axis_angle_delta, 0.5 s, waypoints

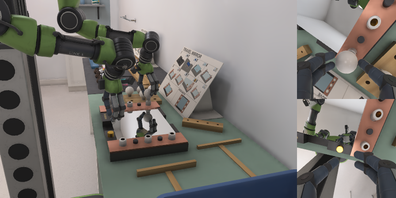R 195 -123 132, 0 0 -100, 34 -94 0, 31, tips 0 -24 145, 12 23 146, -12 23 146. L 402 143 103, 11 -25 -96, -42 87 -27, 47, tips 0 32 145, 12 -32 146, -12 -31 146. Base. Camera 90 -908 505, 27 89 -37, 96 -28 3

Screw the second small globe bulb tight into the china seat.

right position: 0.0 0.0 0.0; gripper: 3.0; thumb: 0.0 0.0 0.1; index: 0.0 0.1 0.0; middle: 0.0 0.0 0.0
left position: -0.1 -0.1 0.0; rotation: 0.00 0.01 1.00 69.8; gripper: 4.7; thumb: 0.0 0.0 0.0; index: 0.0 0.1 0.0; middle: 0.0 0.0 0.0
base: 0.0 0.0 0.0
